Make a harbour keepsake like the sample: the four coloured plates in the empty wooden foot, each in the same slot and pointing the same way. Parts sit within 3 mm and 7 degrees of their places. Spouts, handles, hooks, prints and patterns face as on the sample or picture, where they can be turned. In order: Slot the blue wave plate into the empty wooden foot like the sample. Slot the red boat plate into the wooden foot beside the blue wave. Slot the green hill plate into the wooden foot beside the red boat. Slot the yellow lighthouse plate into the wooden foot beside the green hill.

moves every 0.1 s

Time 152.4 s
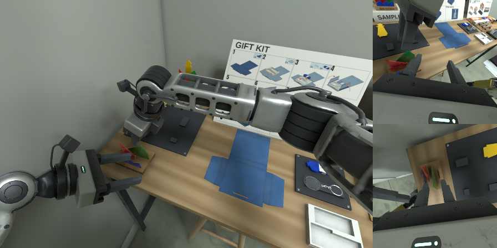C546 R468602334464593511542506590030e552552301 L469600311573548548554501416064e408591215 E500546

R544474509489509510500 L499493560491483510500e514516564
R548476509487510511500 L498495560491483510500e518510566
R550478509487511512500 L498499559490483510500e521504566
R551478509486512512500 L499504558488484510500e523498566
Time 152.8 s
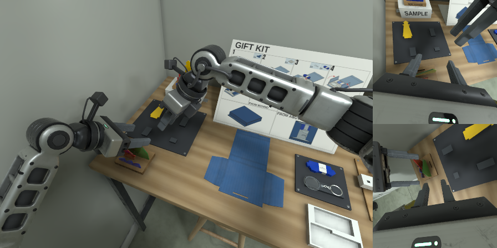C546 R486593338452587502551526582030e574553299 L468598334555563555571500430064e415596243 E500546

R549476508485512513500 L499510556486486510500e525492564
R547474507485513514500 L499515555486487510500
R545474506485513514500 L500517554485486510500
R542475505485512513500 L500518553485487510500
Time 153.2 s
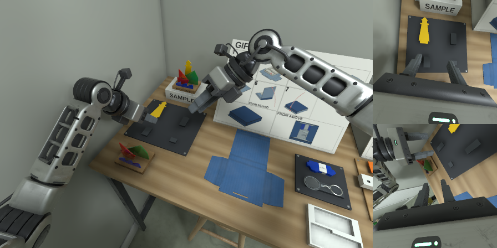C546 R506581341435575495557553562030e591554292 L468604358534580549584498446064e426590270 E500546

R532481504489509510500 L500519549486488509500
R521488503493506506500 L500520543487489508500
R510494501496503503500 L501521530490493506500
R503498501 L501521518494496503500
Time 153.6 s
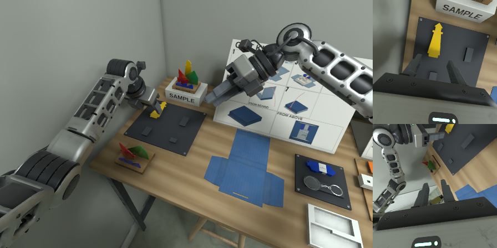C546 R517575342426567494556567549030e597553287 L468613376516592535592500460064e438576288 E500546

L501518508497498501500
R499500500500500500500 L500510503
R500500500 L501505501
L500502500
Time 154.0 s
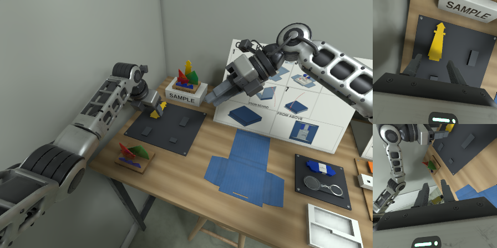C546 R516575342426567494556567549030e597554287 L469617378515593534592499461064e441574290 E500546

hold
hold
hold
L501505501498500501500
L502511502495500503500
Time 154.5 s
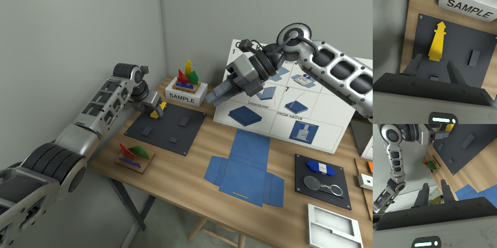C546 R517575342426567494556567549030e597554287 L469618378514594532592499461064e441574291 E500546

L503517504494501503500
L503520506495501503500
L502515504
L501506501500500500460
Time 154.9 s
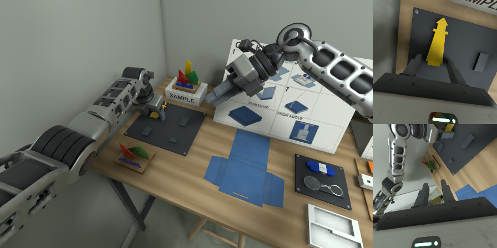C546 R517575342426567494556567549030e597553287 L470625380511596527592500460064e447567295 E500546

L499501500500499500460
L499500500500499500460
L500500500500500500490
L500500500500500500490
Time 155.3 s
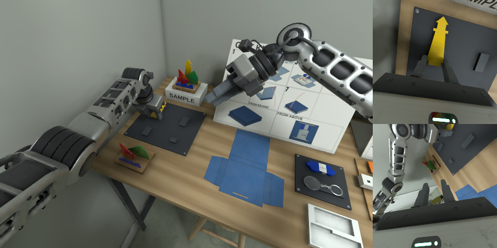C546 R517575342426567494556567549030e597553287 L470625380511596527592500461038e447567295 E500546

L500498500500500500490
L501494500502501499500
L503486496504502498500
L505478490507503496500
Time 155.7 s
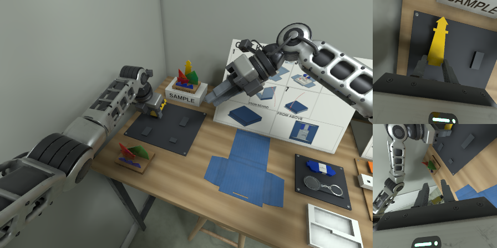C546 R517575342426567494556567549030e597553287 L471621379514594531591500459038e445570293 E500546

L510476480509505494500
L514477471510508493500
L518476464511511492500
L521475458513512490500
